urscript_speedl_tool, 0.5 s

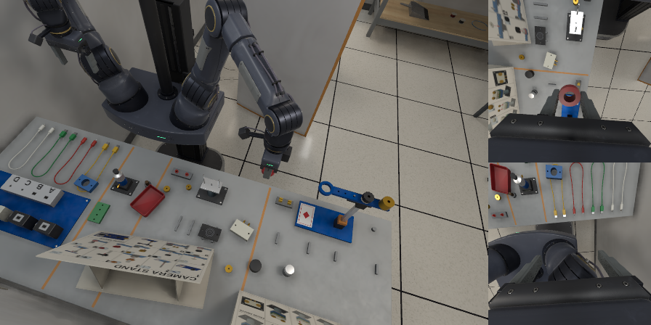R -522 648 777, 0 100 0, -96 0 29, 110. L 123 689 413, 0 100 0, 28 0 96, 40. Base. Camera 1002, 6 85 53, 100 -7 0

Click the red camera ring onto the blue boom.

speedl(in_tool([0.000, 0.000, 0.000, 0.00, 0.00, 0.00]), a=5) # right
rq_move(0) # right
speedl(in_tool([-0.006, 0.003, -0.004, 0.00, 0.00, 0.00]), a=5) # left
rq_move(172) # left
set_base([0.000, 0.000, 0.000])
